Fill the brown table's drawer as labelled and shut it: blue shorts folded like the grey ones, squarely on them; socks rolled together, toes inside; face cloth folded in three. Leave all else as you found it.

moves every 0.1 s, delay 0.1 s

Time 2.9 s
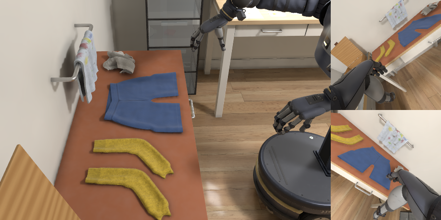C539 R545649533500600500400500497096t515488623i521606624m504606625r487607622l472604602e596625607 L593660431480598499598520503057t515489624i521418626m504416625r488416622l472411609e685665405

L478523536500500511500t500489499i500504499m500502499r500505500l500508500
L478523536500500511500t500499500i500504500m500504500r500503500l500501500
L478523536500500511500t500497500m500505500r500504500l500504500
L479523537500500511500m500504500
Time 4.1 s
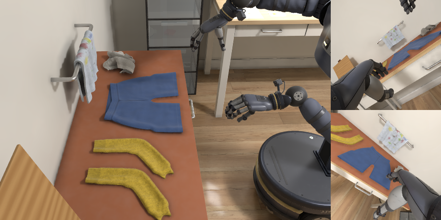C539 R545649533500600500400500497096t515488623i521606624m504606625r487607622l472604602e596625607 L564690479438579498579562503045t515483624i521423625m504423625r488423622l472421609e674700438

L483523538499500511500
L484523539499500511500
L484522539500500511500e505515549
L484522539500500511500e499509540
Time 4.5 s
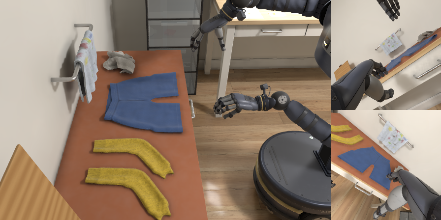C539 R545649533500600500400500497096t515488623i521606624m504606625r487607622l472604602e596625607 L557698494428569498569572502045t515483624i521423625m504423625r488423622l472421610e675707455

L484523540500500511500e493505531
L484523540500500511500e485502523
L485522541500500511500e476499513
L486521541500500511500e466495506
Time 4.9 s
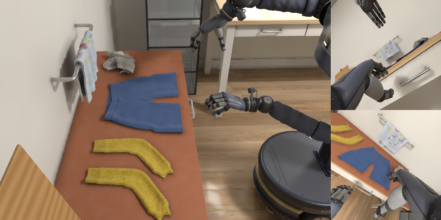C539 R545649533500600500400500497096t515488623i521606624m504606625r487607622l472604602e596625607 L549708512418557498557582502045t515483624i521423625m504423625r488423622l472421610e672710470

L486520539500500511500e465494511
L487519536500500510500e469493519
L491514528500501507500e478494518
L495508517500501505500
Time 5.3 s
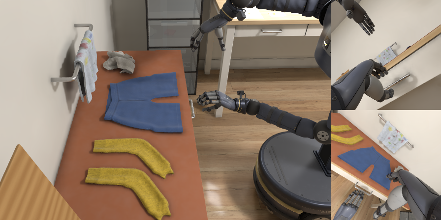C539 R545649533500600500400500497096t515488623i521606624m504606625r487607622l472604602e596625607 L543716529410543497543590501045t515483624i521423625m504423625r488423622l472421609e657708475

L498504507500500502500
L499501502
hold
hold
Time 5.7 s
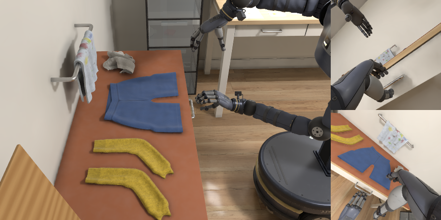C539 R545649533500600500400500497096t515488623i521606624m504606625r487607622l472604602e596625607 L542717532408540497540592501045t515483624i521423625m504423625r488423622l472421610e654706479

L495502499
L489505499
L486505499
L487505499
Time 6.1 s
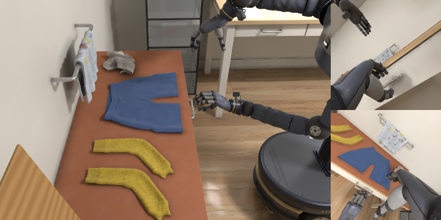C539 R545649533500600500400500497096t515488623i521606624m504606625r487607622l472604602e596625607 L538719531409540497540591501045t515483624i521423625m504423625r488423622l472421610e652706479

L487505500
L487505500
L487505500
L488505500500500499500
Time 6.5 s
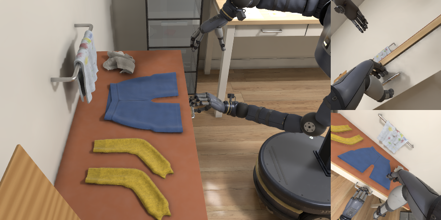C539 R545649533500600500400500497096t515488623i521606624m504606625r487607622l472604602e596625607 L533721531409540497540591501045t515483624i521423625m504423625r488423622l472421610e646703481

L493503500
L498501499
hold
hold
Lt500496500i500504500m500504500r500504500l500503500
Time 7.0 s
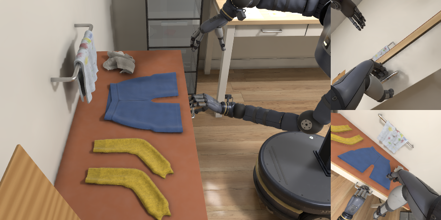C539 R545649533500600500400500497096t515488623i521606624m504606625r487607622l472604602e596625607 L530722531409541498541591501045t515483624i521424625m504423625r488423622l472421610e643702483

Lt500495500i500505500r500505500l500504500
Lm500504500r500505500
Lt500496500i500505500m500504500r500505500l500504500
Lt500496500i500505500m500504500r500505500l500504500
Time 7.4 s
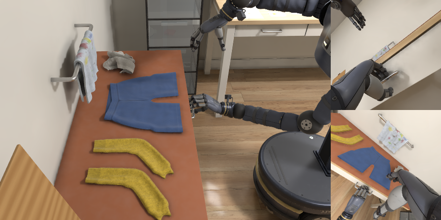C539 R545649533500600500400500497096t515488623i521606624m504606625r487607622l472604602e596625607 L530722531409541497541591501036t515479624i521429625m504427625r488428622l472425609e643702482

Li500505500m500504500r500505500l500504500
Lt500496500i500505500m500504500r500505500l500504500
Lt500496500i500505500m500504500r500505500l500505500
Lt500496500i500505500m500504500r500505500l500505500
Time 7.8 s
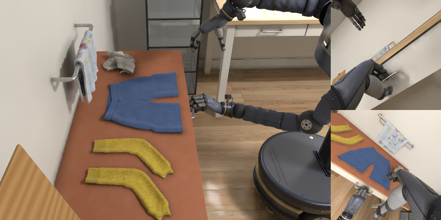C539 R545649533500600500400500497096t515488623i521606624m504606625r487607622l472604602e596625607 L530722531409541497541591501026t515475624i521435625m504432625r488434622l472430610e643702483

Lt500496500i500505500m500504500r500505500l500505500
Lt500496500i500505500m500504500r500505500l500506500
Lt499496500i500505500m500504500r500505500l500506500
Lt499496500i500505500m500504500r500505500l500506500
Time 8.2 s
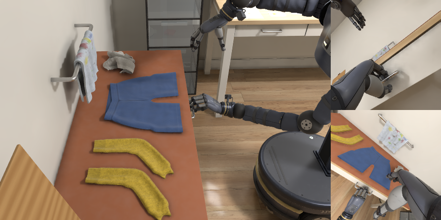C539 R545649533500600500400500497096t515488623i521606624m504606625r487607622l472604602e596625607 L530722531409541497541591501015t515469624i521442625m504437625r488441622l472437610e643702483

Lt500496500i500505500m500504500r500505500l500506500
Lt500495500i500506500m500504500r500505500l500506500
Lt500495500i500505500m500504500r500505500l500506500
Lt500495500m500504500l501501499
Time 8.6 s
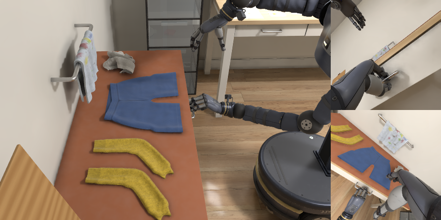C539 R545649533500600500400500497096t515488623i521606624m504606625r487607622l472604602e596625607 L530722531409541497541591501006t515465624i521447626m504442625r488446622l472443610e643702483

Lt500495500i500502499m500504500l501500499
Lt500495500m500505500
Lt500495500m500505500
Lt501493497i499506498m500501499r500504500
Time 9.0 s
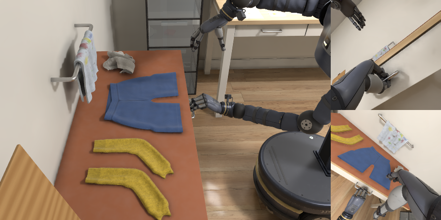C539 R545649533500600500400500497096t515488623i521606624m504606625r487607622l472604602e596625607 L530722531409541497541591501000t515460625i521448626m504447625r488449622l472443609e643702483

Lt503478490i498515494m500503497
Lt505466480i498523489m500506495l501502499
Lt506464478i498525488m501508496l501503499
Lr501506497
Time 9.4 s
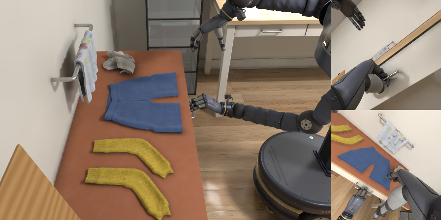C539 R545649533500600500400500497096t515488623i521606624m504606625r487607622l472604602e596625607 L530722531409541497541591501000t514456623i520448626m504450623r487452622l472443609e643702483

Li498525487l500502500
Lt505466480i497526487m500505497
L502499501t505466479i497525488
L504499501i497524488l501503499
L507499501
L512499501
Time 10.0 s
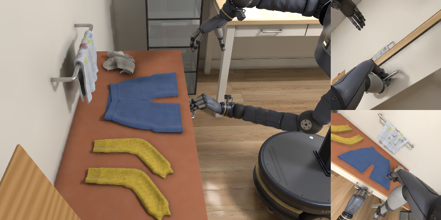C539 R544650533500600500400500497096t515488623i521606624m504606625r487607622l472604602e596625607 L530722531409541497541591501000t515456623i521448626m505451622r487454621l472443609e643702482

L519499501
L523499501
L524499501
L524499501
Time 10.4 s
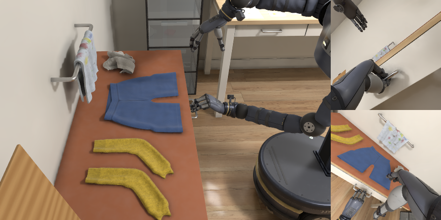C539 R544650533500600500400500497096t515488623i521606624m504606625r487607622l472604602e596625607 L534722531409541498541591501000t515455623i521448626m505451622r487453622l472443609e647704481

L524499501
L524499501
L524499501
L524499501
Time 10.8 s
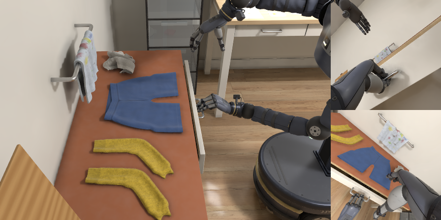C539 R544650533500600500400500497096t515488623i521606624m504606625r487607622l472604602e596625607 L541722531409541498541591501000t515455623i521448626m505451622r487453622l472443609e653706479

L524499500
L524499500
L524499500
L524499500
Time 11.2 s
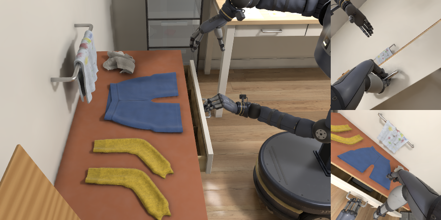C539 R544650533500600500400500497096t515488623i521606624m504606625r487607622l472604602e596625607 L549722532409541498541591501000t515455623i521447626m505451622r487453622l472443609e660708476

L524499500
L524499500
L524499500499499500500
L524499500
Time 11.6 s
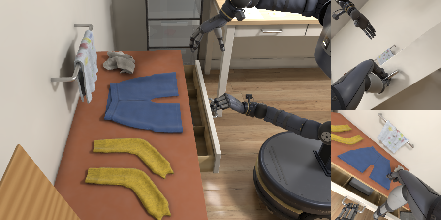C539 R544650533500600500400500497096t515488623i521606624m504606625r487607622l472604602e596625607 L556722532409541498541591501000t515455623i521447626m505451622r487453622l472443609e664709475

L524499500
L524499500500500500500
L524499500500500499500
L525499499
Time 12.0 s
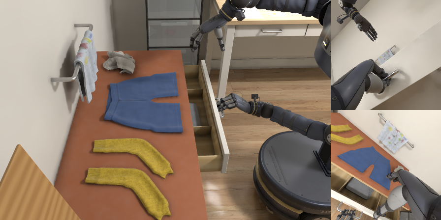C539 R544650533500600500400500497096t515488623i521606624m504606625r487607622l472604602e596625607 L564722532409542497542591500000t516455623i521447626m505451622r487453621l472443609e671710473

L525499499499499500500
L524499499
L524499499
L524499499
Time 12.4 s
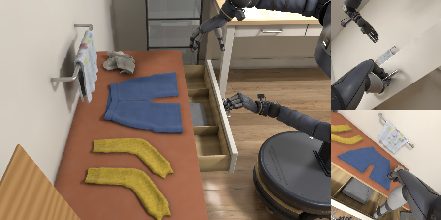C539 R544650533500600500400500497096t515488623i521606624m504606625r487607622l472604602e596625607 L571722532410543497543590499000t516455623i521447626m505452622r487453622l473443609e676710471

L524499499
L524499499
L524499499
L524499499
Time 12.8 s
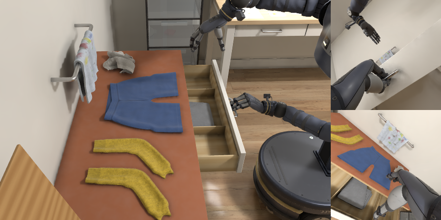C539 R544650533500600500400500497096t515488623i521606624m504606625r487607622l472604602e596625607 L578722533410543497543590499000t516455623i521447626m505452622r487453622l473443609e681710470

L524499499
L523499499
L522499499500499500500
L519499499
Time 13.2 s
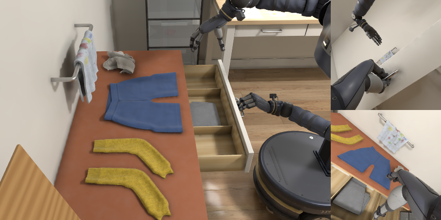C539 R544650533500600500400500497096t515488623i521606624m504606625r487607622l472604602e596625607 L585722533410543497543590499000t516455623i521447626m505452622r487453622l473443609e685710469

L515499498
hold
L508499498
hold
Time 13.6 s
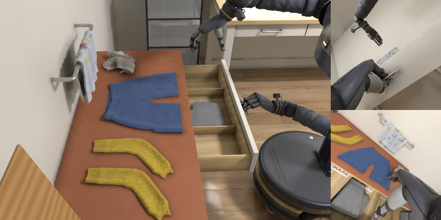C539 R544650533500600500400500497096t515488623i521606624m504606625r487607622l472604602e596625607 L588722533410543496543590499000t516455623i521447626m505452622r487453622l473443609e687710468

hold
L508499498
L510499498
L512499498
L513499498
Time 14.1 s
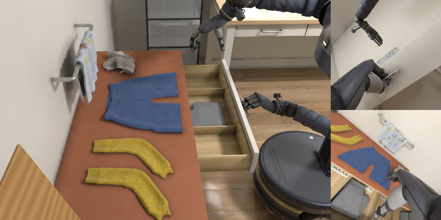C539 R544650533500600500400500497096t515488623i521606624m504606625r487607622l472604602e596625607 L589722533410543496543590499000t516455623i521447626m505452622r487453622l473443609e687710468

L513499498
L513499498
L513499498
L513499498
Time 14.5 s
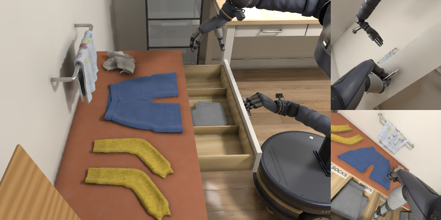C539 R544650533500600500400500497096t515488623i521606624m504606625r487607622l472604602e596625607 L592722533410543496543590499000t516455623i521447626m505452622r487453622l473443609e689710467

L512499498
L512499498
L513499498
L514499498
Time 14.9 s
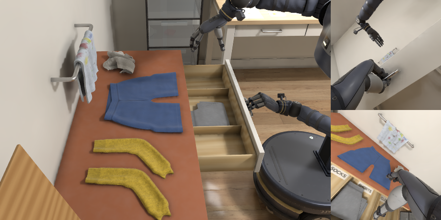C539 R544650533500600500400500497096t515488623i521606624m504606625r487607622l472604602e596625607 L594722533410543496543590499000t516455623i521447626m505452622r487453622l473443609e691709467

L513499498
L513499498
L513499498
L513499498
